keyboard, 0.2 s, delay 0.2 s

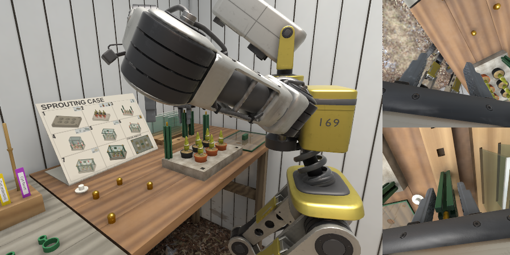R -39 241 1076, 0 100 0, -78 0 62, 39. L -99 95 515, 0 100 0, -13 0 99, 64. Base. Camera 1156, -1 25 97, 100 2 0

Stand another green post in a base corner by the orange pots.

R> x27
